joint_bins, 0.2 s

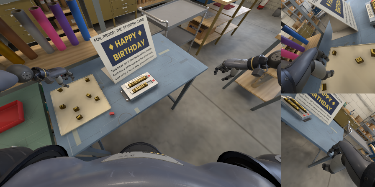R joints 28 66 -20 84 92 -66 -41, 540 -441 132, 4 3 -100, 77 64 5, 21, tips 15 22 125, 15 72 126, 7 43 74, -10 40 66, -21 39 59. L joints 103 86 -126 102 87 -28 -1, 496 438 93, 5 -2 -100, -95 30 -5, 21, tips 15 -22 125, 15 -72 126, 7 -43 74, -10 -40 66, -22 -40 59. Torso joints 754. Base. Camera 119 2 601, 52 2 -85, 3 -100 0

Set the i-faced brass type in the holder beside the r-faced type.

128 128 128 128 128 128 128 56 128 128 128 128 128 128 128 128 128 128 128 128 128 128 128 120 131 136 97 206 117 29 55 128 128 128 128 128 128 128 128 128 128 128 128 128 128 128 128 128 128 128
